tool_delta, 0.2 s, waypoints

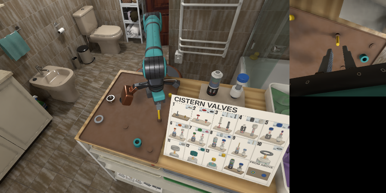R -3 590 468, 0 100 0, 19 0 -98, 25. Base. Camera 737, -8 74 66, 99 11 0

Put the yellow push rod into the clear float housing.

R501500504500500500500 B500500500
